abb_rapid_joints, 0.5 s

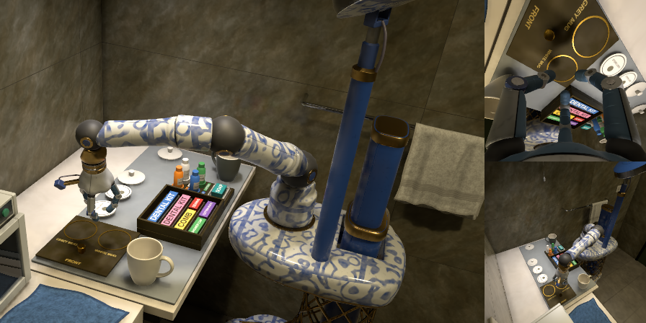R joints -61 56 -56 67 36 79 91, 545 285 961, 3 -15 -99, 19 -97 15, 36, tips 0 -26 146, 23 13 146, -23 13 146. Torso joints 516. Base. Camera -69 1313 1798, 19 -85 -48, -95 -28 11
MoveAbsJ [-61.3,55.8,-56.3,66.7,35.9,78.6,90.6], vmax, fine, tool0;
g_MoveTo 36.3;
Set_thumb [0.0,-26.1,146.5];
Set_index [22.5,12.9,146.2];
Set_middle [-23.0,12.9,146.2];
Set_torso [516.2];
Set_base [0.0,0.0,0.0];

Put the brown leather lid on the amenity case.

MoveAbsJ [-51.5,68.6,-53.7,38.2,39.9,90.4,111.2], vmax, fine, tool0;
g_MoveTo 36.2;
Set_thumb [0.0,-26.4,146.6];
Set_index [22.8,13.1,146.3];
Set_middle [-22.9,12.8,146.2];
Set_base [-0.1,0.0,0.0];
